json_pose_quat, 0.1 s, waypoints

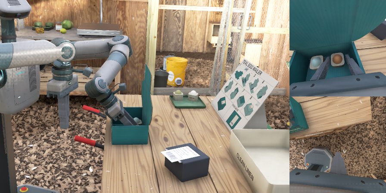R 500 -338 1012, 0 0 -100, 0 -100 0, 0. L 671 -29 883, 62 26 -74, 39 -92 0, 64. Base. Camera 1038 -1306 1510, -24 91 -33, 96 27 5
{"right": {"position": [0.500, -0.338, 1.012], "rotation": [0.000, -1.000, -0.002, 0.000], "gripper": 0.000}, "left": {"position": [0.671, -0.029, 0.883], "rotation": [0.072, -0.916, -0.183, -0.351], "gripper": 0.064}, "base": [0.000, 0.000, 0.000]}

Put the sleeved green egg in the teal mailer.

{"right": {"position": [0.500, -0.337, 1.012], "rotation": [0.006, -1.000, 0.001, 0.001]}, "left": {"position": [0.671, -0.029, 0.903], "rotation": [0.072, -0.914, -0.186, -0.352]}}
